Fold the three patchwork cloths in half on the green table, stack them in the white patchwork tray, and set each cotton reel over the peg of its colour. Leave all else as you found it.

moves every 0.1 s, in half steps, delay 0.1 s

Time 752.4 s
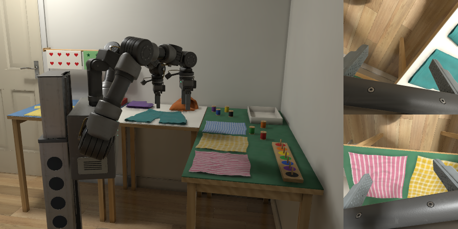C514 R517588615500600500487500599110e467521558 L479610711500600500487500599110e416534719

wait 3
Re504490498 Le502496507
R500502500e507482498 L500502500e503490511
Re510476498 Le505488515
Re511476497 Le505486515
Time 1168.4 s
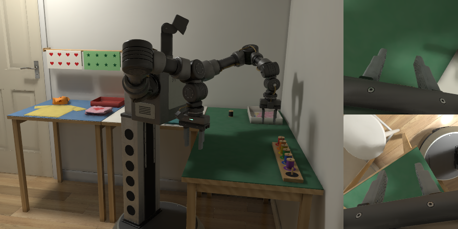C514 R526613545500600500414500551050e477524514 L636626690500600499599500484050e615536744

B500500583
B500500583
B500500582
B500500580
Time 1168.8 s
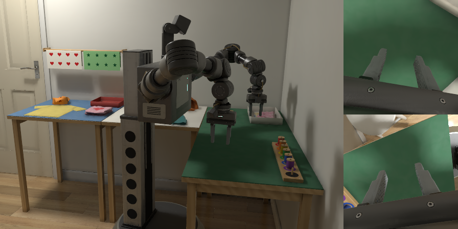C514 R556612561500600500403500526050e522524519 L623626731500600499599500511050e585536780

B500500575
B500500569
B500500563
B500500555
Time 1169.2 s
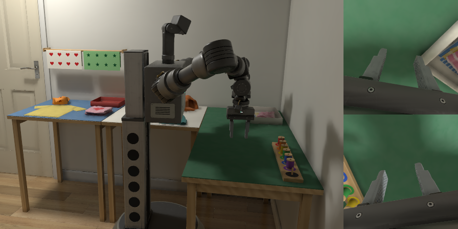C514 R577612580500600500400500505050e551524531 L606626759500600499595500532050e559536799

B500500546
L501500499 B500500536
R500500497 B500500528
B500500517
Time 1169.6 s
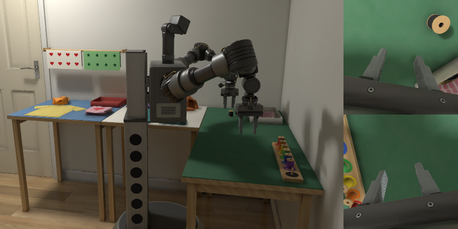C514 R586612591500600499400500493050e563524538 L594626773500600499591500543050e546536805

R498500496 L501498496
hold
hold
L500500500
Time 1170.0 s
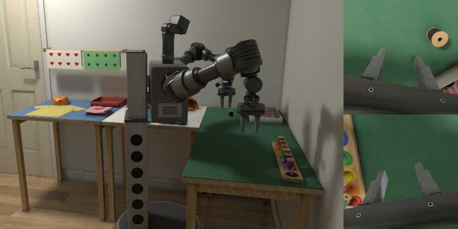C514 R588612594500600500401500490050e567524540 L591626776500600499589500545050e542536807

hold
hold
hold
L500500500
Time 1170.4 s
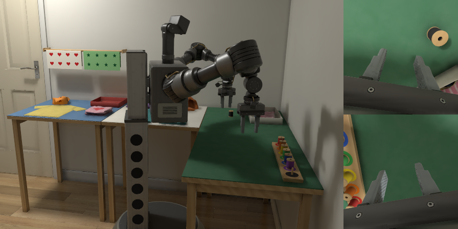C514 R588612594500600500401500490050e567524540 L591626776500600499589500545050e542536807

L505502507
L509504516
L517506526
L522508533
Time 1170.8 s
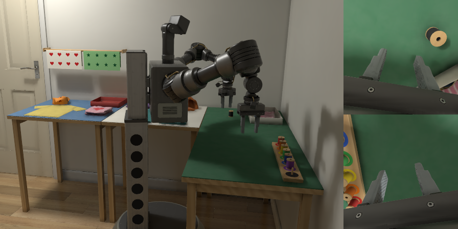C514 R588612594500600500400500490050e567524540 L592627778500600499589500545050e543536807

L525510535500498500500
L525510535
L525510535
L523510537503498500500
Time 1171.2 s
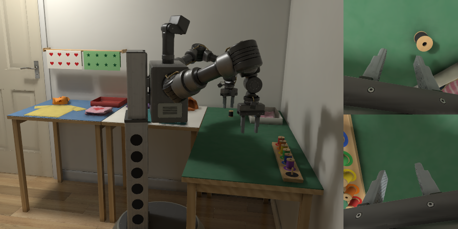C514 R588612594500600500400500490050e567524540 L597629784500600499589500546050e544538807

L523510537
L523512534
L518522524
L511532518e513530501
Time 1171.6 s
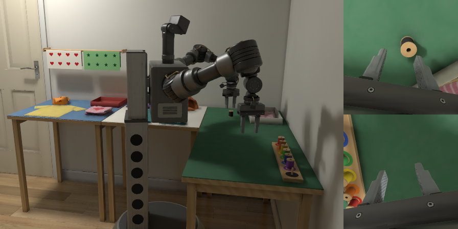C514 R588612594500600500400500490050e567524540 L601631791500600500588500547050e546540806

L505540510
L502542504
L500544500
L500542500
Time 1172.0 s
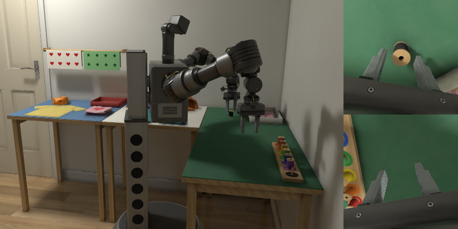C514 R588612594500600500401500490050e567524540 L602639793500600500588500547050e548546806

L500534500e504532504
L500526500e500530506
L500514500
hold
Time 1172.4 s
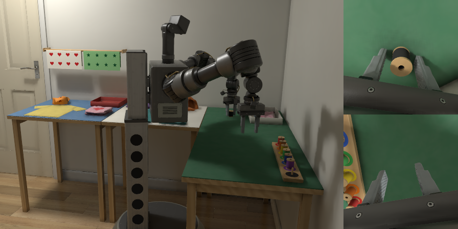C514 R588612594500600500400500490050e567525540 L603645793500600500588500547050e549551807

hold
L500498500500500500472
L500500500
hold
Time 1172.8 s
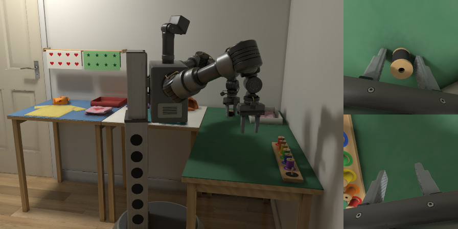C514 R588612594500600500400500490050e566525540 L603645792500600500588500547048e548551807

hold
hold
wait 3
L500482500
L500464500
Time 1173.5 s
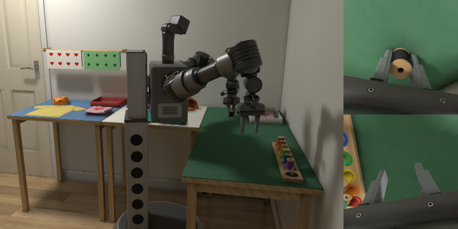C514 R588612594500600500401500490050e566525540 L602644793500600500588500547030e548551807

L500438500
L499426499
L504420490
L507424477
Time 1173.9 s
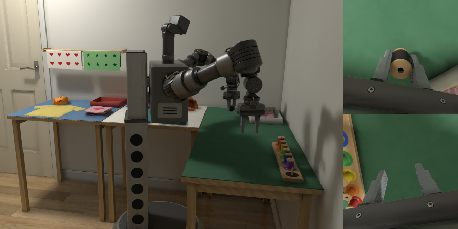C514 R588612594500600500400500490050e566525540 L603633792500600500588499547030e547546807

L516446455500492500500e520462475
L522470436499486501500e531462466
L525488423499484501500e542474459
L526496419500484500500e542484459
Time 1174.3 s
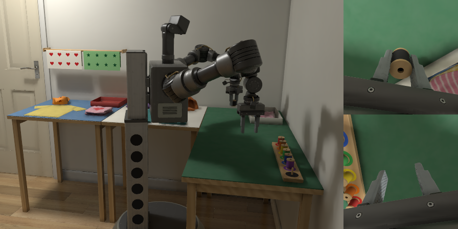C514 R588612594500600500400500490050e567524540 L606624781500600500585500553030e551538801

L525500421500484500500
L526500419500486500500
L526498419500486500500
L526498419500486500500
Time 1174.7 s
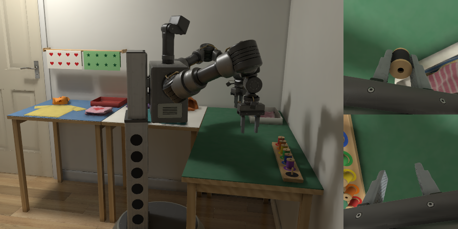C514 R588612594500600500401500490050e566525540 L611624766500600500579500561030e559537793

L526498419499486499500
L526500419499486499500e541494448
L528500420500486500500e540484440
L526498419500484500500e540482434
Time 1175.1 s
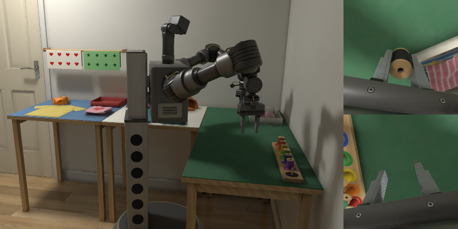C514 R588612594500600500401500490050e567524540 L616624751500600500573500568030e567536783

L525498421500484500500e536492438
L526498419499486499500e535500440
L525500421499486499500e536502436
L525500423500486500500e532502437
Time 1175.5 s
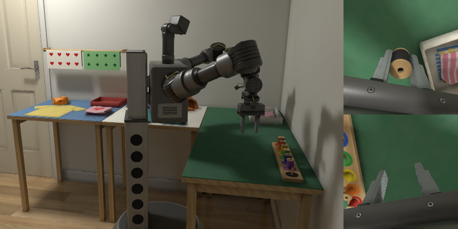C514 R588612594500600500400500490050e566525540 L620623737500600500567500574030e573535774

L522498436500488500500e527506446
L516498452500492500500e519506461
L508498475
hold
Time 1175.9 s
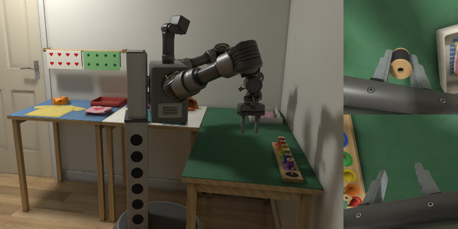C514 R588613593500600500400500490050e567525540 L624623726500600500561500579030e578536763

hold
hold
hold
B500500498
B500500492
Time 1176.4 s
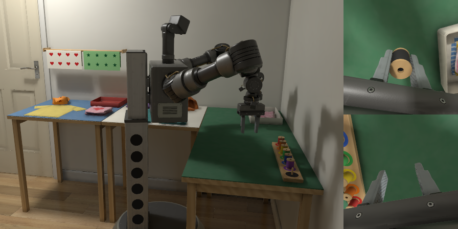C514 R588612594500600500400500490050e566524540 L624623725500600500561500579030e578536762

B500500482
L499500499 B500500472
R498500496 L500500494 B500500463
B500500454
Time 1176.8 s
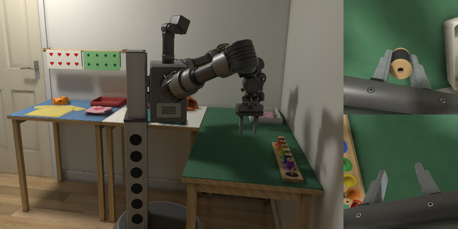C514 R584612588500600500400500496050e557524534 L627623717500600500566500575030e585536755

B500500446
B500500439
R499500499 B500500433
L500498497 B500500428
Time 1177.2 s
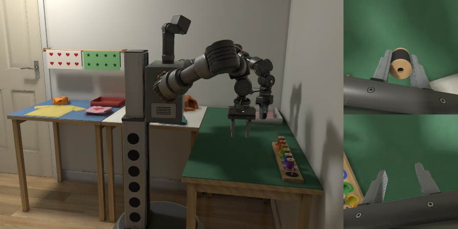C514 R572612574500600500400500510050e540524525 L633624696500600500576500565030e596536741

B500500422
B500500418
B500500417
B500500416
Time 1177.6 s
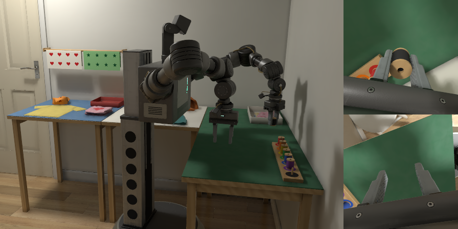C514 R546613555500600500406500534050e499525515 L636623657500600500590500544030e612536706

B500500415
B500500417
B500500418
B500500420
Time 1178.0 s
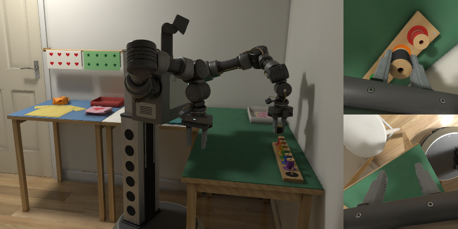C514 R518612542500600500417500556050e462525515 L630623620500600500598500521030e619536674

B500500425
B500500431
B500500437
B500500444
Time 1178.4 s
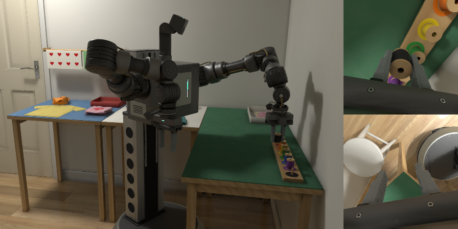C514 R491612538500600500431500572050e432525522 L617623590500600500600500500030e618536646

L501500501 B500500452
B500500461
L503500503 B500500470
B500500479
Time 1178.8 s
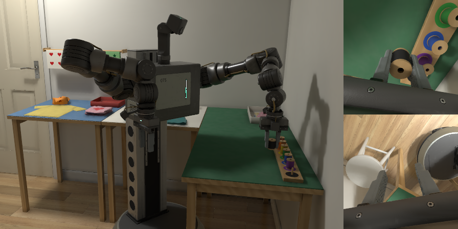C514 R474613538500600500441500581050e416525530 L606623572500600500599500487030e615536629

R504500501 L502500504 B500500489
hold
hold
L501500501
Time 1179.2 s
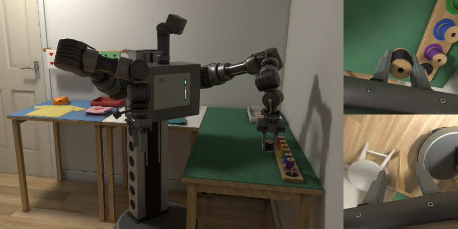C514 R471613538500600500444500583050e413525531 L604623569500600500599500484030e614536627

hold
hold
L508500491
L517502481
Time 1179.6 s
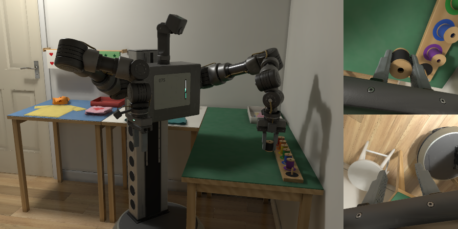C514 R471613538500600500444500583050e413525531 L604623570500600500599500484030e614536627

L529504467
L536504460500502500500
L541504454
L541504454
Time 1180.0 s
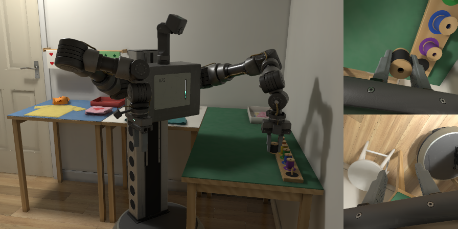C514 R471613538500600500443500582050e414525531 L610624563500600501599500483030e610538622

L541506454
L540506455499502499500
L543510455
L542514459
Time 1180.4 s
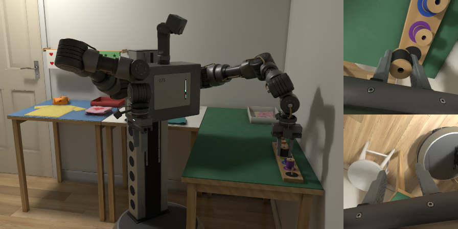C514 R471613538500600500443500582050e414524531 L617625554500600500598501483030e601543612

L532518470
L522518482
L511512494
hold
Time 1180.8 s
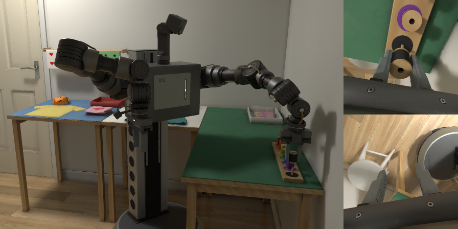C514 R471613538500600500443500582050e414524531 L623629549500600500598500482030e594551606

L501500501
hold
hold
L500502500
L500504500
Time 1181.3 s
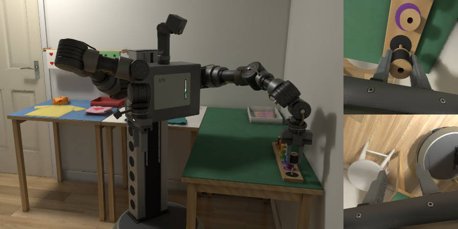C514 R471613538500600500443500582050e413525531 L623629549500600500598500482030e594551606

L500506500
L500510500
L500512500
L501514501
